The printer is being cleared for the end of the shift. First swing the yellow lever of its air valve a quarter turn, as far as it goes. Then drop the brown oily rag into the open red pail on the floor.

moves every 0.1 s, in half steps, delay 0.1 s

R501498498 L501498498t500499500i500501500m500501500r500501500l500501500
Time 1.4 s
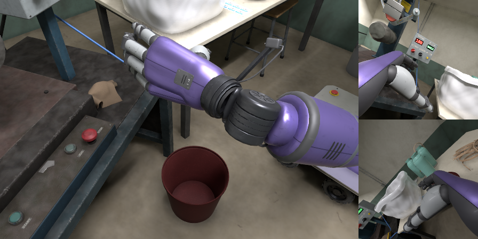C547 R624579556409519463464511593168t526482716i537682718m507683719r478684713l451681680e805630538 L494596408491530595594533498168t526518716i537318718m507317719r478316713l451319680e646626343

L499500502498500503500t500496501i500505501m500505500r500505500l500503502
L497502508494502505500t500495501i500507501m500506500r500506500l500503502
L492506519486506509500t500491501i500507501m500512500r500512500l500507504
L486510529477508515500t500492501i500506500m500506500r500506500l501507504
L483512537473510520500t500487500i500511500m500511500r500511500l501510505
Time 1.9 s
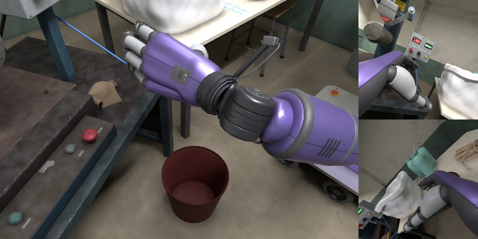C547 R624579556409519463464511593168t526482716i537682718m507683719r478684713l451681680e805630538 L492597411492537592592538493157t527510718i537327720m507327719r478327713l451326684e643625342

L485512538472510522500t500489500i500511500m500506500r500506500l500508504
L485512538470508521500t500490500i500511500m500512500r500512500l500507503
L484512536470508521500t499500500i500499500m500501500r500507500
L486512537472508522500t500491501i500503500m500503500r500507500l500503501
L485514538472508522500t500497500i500503500m500504500l500505502
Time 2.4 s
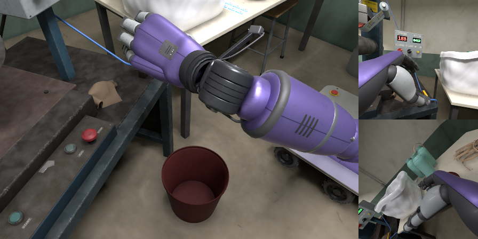C547 R624579556409519463465511593168t526482716i537682718m507683719r478684713l451681680e805630537 L487603420492559580582550472134t526498718i537338720m507337719r478340713l452339689e632621337

L486514539472508522500t500491500i500510500m500512500r500511500l499512501
L485512538472508522500t500492499i500511500m500512500r500512500l499512500
L485514538472508522500t500491500i500510500m500512500r500512500l500510499
L486514539474508523500t500491500i500511500m500512500r500512500
L488514541474508523500t500490500i500511500m500512500r500510500l500505500
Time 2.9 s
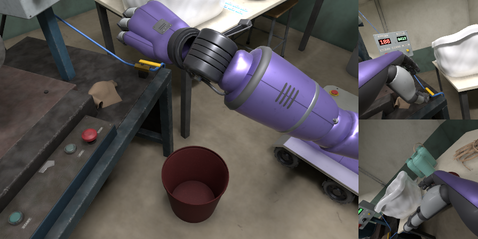C547 R624579556409519463465511593168t526482716i537682718m507683719r478684713l451681680e805630537 L482609430486577562569553450105t526484718i537353720m507353719r478355713l452356691e621617333

L488514541474508523500t500491500i500511500m500505500r500505500
L488514541475508521500t500492500i500505500m500505500r500503500
L488514541475508521500t500497500i500503500e453488513
L488516541474510523500i500502500m500501500e454488516
L488516541474510523500t500495499i500504499m500501499e454486516
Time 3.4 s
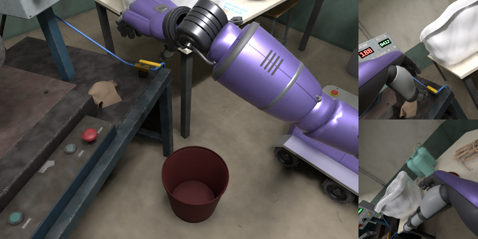C547 R624579556409519463465511593168t526482716i537682718m507683719r478684713l451681680e805630537 L477614440475587542554549431082t526473718i536364720m507364719r478364713l452360691e611612332

L489518539474510523500t500500499i500500499m500501500e456488517
L488522541475510524500t500499500i500499500
L490534542476510522500
L491546543478510521500
L495558534483508517500
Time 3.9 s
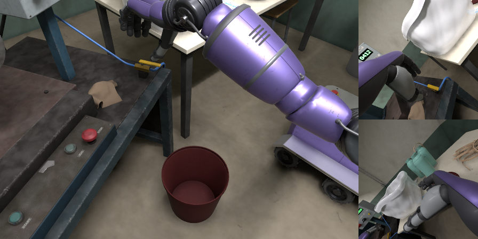C547 R624579556409519463465511593168t526482716i537682718m507683719r478684713l451681680e805630537 L472622450461590521538536415080t526471718i536365719m507365719r478364713l452360691e601608334

L501564523492504511500
L503556512t500501500
L505540506503502502500
L503522502e503510520
hold
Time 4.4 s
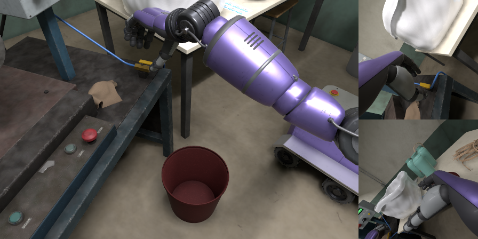C547 R624579556409519463465511593168t526482716i537682718m507683719r478684713l451681680e805630538 L472637455456588516533532411080t526471718i536365719m507365719r478364713l452360691e601610337

hold
L503498500500500500500
hold
L505498504
L509498514500496500500
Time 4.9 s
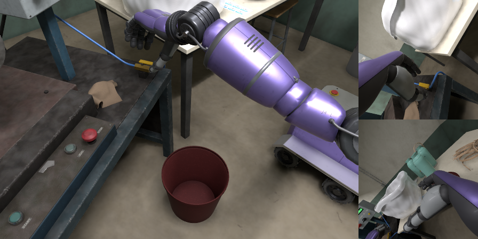C547 R624579556409519463464511593168t526482716i537682718m507683719r478684713l451681680e805630538 L472637455456588516533533412080t526471718i536365719m507365719r478364713l452360691e603611337

L512498524503492500500
L514496532507488497500
L512494535510484497500t502498500
L511496540510480497500t504495500
L504494542511480498500t505493500
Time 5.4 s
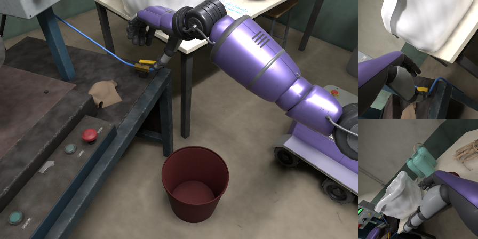C547 R624579556409519463465511593168t526482716i537682718m507683719r478684713l451681680e805630537 L474637462456589516543536417085t522476718i536365719m507365719r478364713l452360691e606616346

L497494542511480498500t506492500
L489494539511480498500t507491500
L484496536511480498500t507490500
L479494532511482498500t507490500
L475494529511482498500t506490499
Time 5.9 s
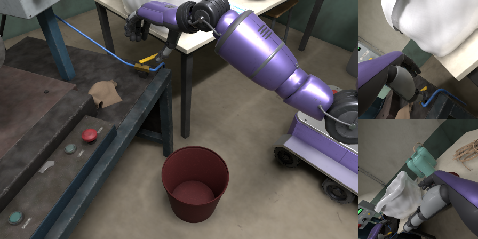C547 R624579556409519463465511593168t526482716i537682718m507683719r478684713l451681680e805630537 L471636471457589516559541430083t526475718i536365719m507365719r478364713l452360691e612625366

L474496523507486500500t504490499
L474496519504490501500t503490499
L476494512503494502500t501491499
L480496508
L488496503t498490499
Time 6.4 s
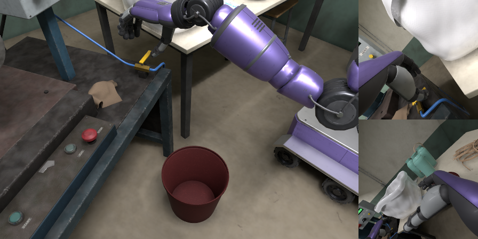C547 R624579556409519463465511593168t526482716i537682718m507683719r478684713l451681680e805630537 L465636476458589515566542438082t531474718i536365719m507365719r478364713l452360691e612626379

L490498503
Lt496487499
Lt495486499
Lt494484499
L500498497e502502511
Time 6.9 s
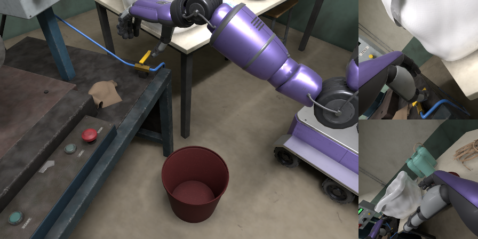C547 R624579556409519463464511593168t526482716i537682718m507683719r478684713l451681680e805630538 L465636477458589515566542438084t530476718i536365719m507365719r478364713l452360691e611626381

L510496493t494483499
L514482483501504506500t494484499
L511460474496506505500t495487499
L498446462493510503500t497492499
L483448448490516500500t501506500
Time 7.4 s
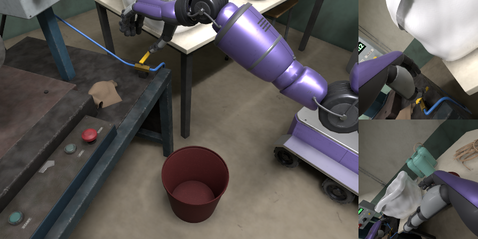C547 R624579556409519463464511593168t526482716i537682718m507683719r478684713l451681680e805630538 L467630473455588515564543436068t523459717i536365719m507365719r478364713l452360691e613627377

L461464430489518502500t503511501
L446486414487518501500t503511501e424448424
L436504407487518501500e430444425
L434510403489518502500e435442429
L435510402489516502500e441442435
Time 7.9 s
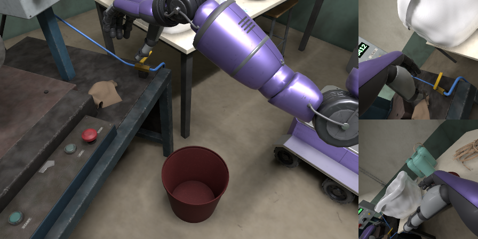C547 R624579556409519463464511593168t526482716i537682718m507683719r478684713l451681680e805630538 L455626453456589511550535421079t526470718i536365719m507365719r478364713l452360691e597615356

L434510403489516502500e444442448
L438510408489514502500
L445510416489512502500
L456506434490508503500
L473502456493504503500
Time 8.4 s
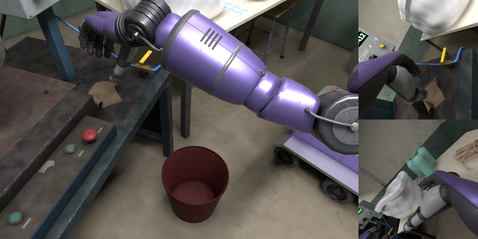C547 R624579556409519463464511593168t526482716i537682718m507683719r478684713l451681680e805630538 L439629430456589509536527411079t526471718i536365719m507365719r478364713l452360691e585600338

L488502476
hold
L501498498499498502500
hold
hold
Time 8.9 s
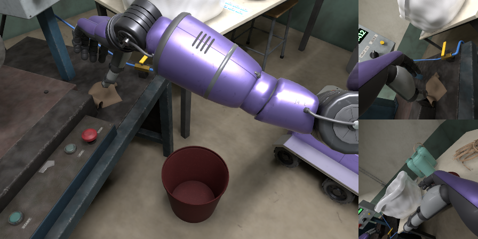C547 R624579556409519463464511593168t526482716i537682718m507683719r478684713l451681680e805630538 L437630425455589508535525410079t526471718i536365719m507365719r478364713l452360691e583596336

L500506500t500502500i500499500m500499500r500499500
L497516500
L494536501
L489556502
L488570503
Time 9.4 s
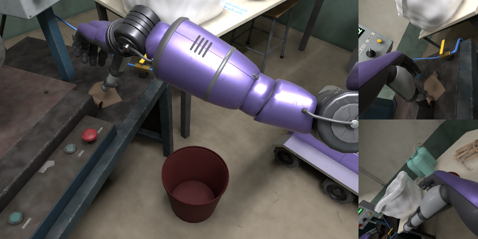C547 R624579556409519463465511593168t526482716i537682718m507683719r478684713l451681680e805630538 L435635426455589507535525410082t526472718i536365719m507364719r478363713l452360691e583597337

L489574505
L492558504e495518541
L494538501t500498500i500501500m500501500r500501500l500502500e495514538
L497520500t500490500i500509500m500509500r500509500l500510500
L500508500t500487500i500512500m500512500r500512500l500513500
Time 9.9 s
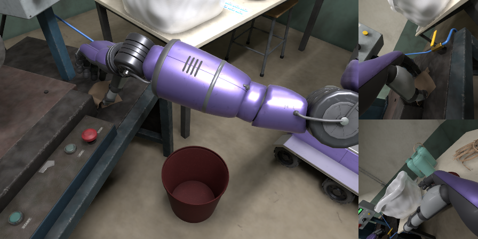C547 R624579556409519463465511593168t526482716i537682718m507683719r478684713l451681680e805630538 L432651427456589507535525410080t525471718i536365719m507365719r478364713l452361691e583601343

L503506500t501488500i500512500m500512500r500512500l500513500
L503506500t501490500i500512500m500512500r500512500l500513500
L501506498t501490500i500512500m500512500r500512500l500512500
L501508498t501490500i500513500m500512500r500512500l500512500
L501508498t501490500i500513500m500512500r500512500l500512500
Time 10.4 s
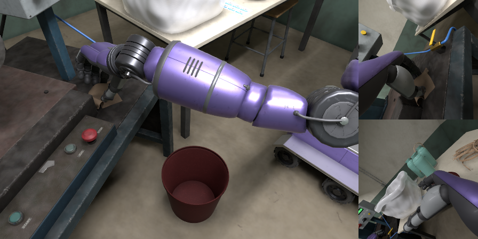C547 R624579556409519463464511593168t526482716i537682718m507683719r478684713l451681680e805630538 L432652427455589507535525410040t525453718i536386720m507386719r478385713l452384691e583601343

L503508500t502489500i500506500m500506500r500506500l500505500
L503508500t502490500i500506500m500506500r500505500l500504500
Lt503496499i500505499m500503499r500508500l500506500
Lt503486496i500512497m500507498r500509500l500508500
Lt504476492i499517495m500509497r500508500l501507500
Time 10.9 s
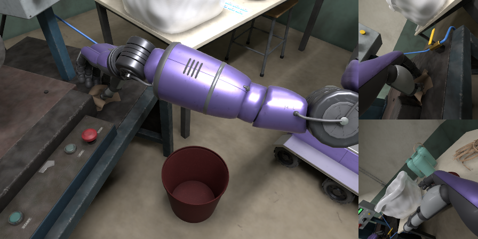C547 R624579556409519463464511593168t526482716i537682718m507683719r478684713l451681680e805630538 L432653427455589507535525410014t525439717i536399719m507397719r478398713l451396691e584601343

Lt504476491i499515495m500509497
Lt502488496i499509497m500504499r500503500l500502500
Lt501495498i500506498m500501500r500502500l500502500
Lt501497500i500505499m500499501r500502500
Lm500500501l500502500
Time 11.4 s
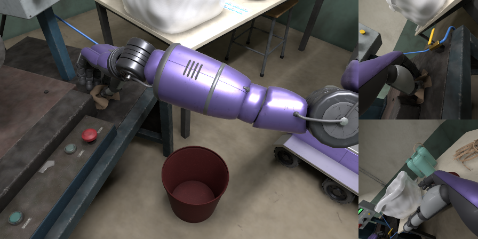C547 R624579556409519463464511593168t526482716i537682718m507683719r478684713l451681680e805630538 L432654427455589507535525410000t526430714i536404718m507404717r478405713l452402691e584602344

Lt501496499r500501500
Lt501495499i500506499m500502500r500502500l500502500
Lt501494498i500507498
L502496497m500502499r500502500
Lt501493498i499507498m500502500l500501500
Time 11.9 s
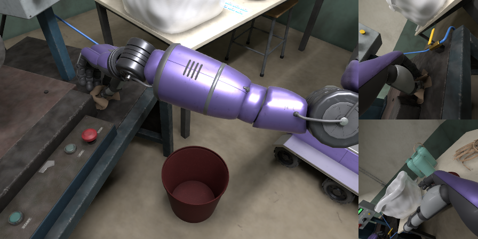C547 R624579556409519463464511593168t526482716i537682718m507683719r478684713l451681680e805630538 L432654427455589507535525410000t526431715i537406719m507405718r478408713l452404691e584602344

Ll500501500
hold
Lt501492498m500502499r500501500l500501500
L503494500i500507498l500501500
L504486498500498500500
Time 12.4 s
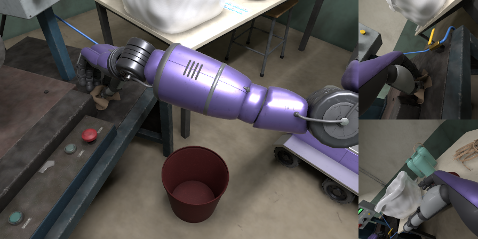C547 R624579556409519463464511593168t526482716i537682718m507683719r478684713l451681680e805630538 L432654427455589507535525410000t526432716i537406719m507406718r478409713l452406691e584602343

L505472496t501491498m500502500r500501500l500501500
L507450497503494500500t501489497i499508497
L510428497504492501500t502486496i499510496m500503499r500501500l500501500
L516414494504490501500t502483494i499513495m500504498r500501500l500501500
L524408490506490499500t502480493i499515495m500505498
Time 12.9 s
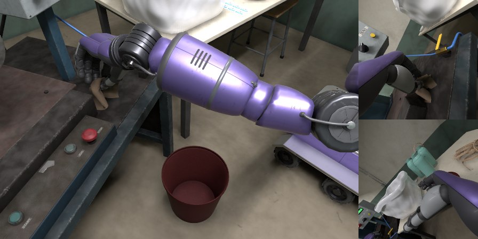C547 R624579556409519463464511593168t526482716i537682718m507683719r478684713l451681680e805630538 L434641426454588507540527412000t527431716i537405720m507407718r478410713l452407691e585601341

L537414487505490496500t502477492i498516494m501505498e504500495
L544418483504490498500t503475491i498518494m501505498r500501500l500501500e511506495
L548430481504490498500t503474490i498518493m501505498
L548444481504492498500m500506498
L537464487502496497500i498519493
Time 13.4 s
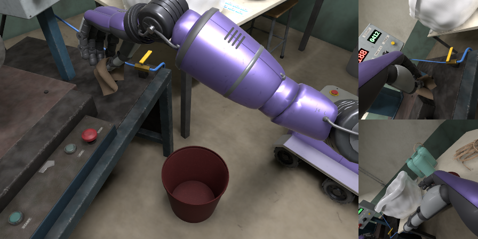C547 R624579556409519463464511593168t526482716i537682718m507683719r478684713l451681680e805630538 L444619422453588507548532418000t527430716i537406720m508409718r478412713l451408691e592603335

L523482492500498497500
L508492496t503473490
hold
Lt503476492i499518494
L503498500t502482494i499514495m500503498
